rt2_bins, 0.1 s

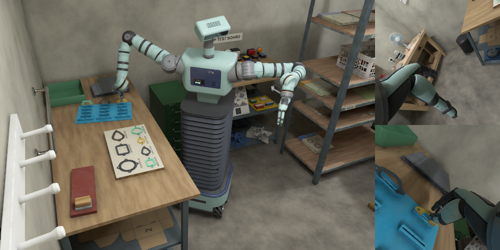R 75 -593 58, -11 -6 -99, -89 -44 12, 7, tips 12 30 105, 17 50 106, 3 50 105. L 322 459 224, 0 0 -100, -100 0 0, 81, tips 13 10 103, 18 -89 104, 3 -89 105. Base. Camera 1857 388 1126, -81 -23 -54, -28 96 1

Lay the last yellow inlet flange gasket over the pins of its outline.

0 128 128 127 128 128 128 255 128 130 128 128 126 128 128 126 128 128 128 128 128 128 128 0 128 128 128 128 128 128 128 128 128 128 128 128
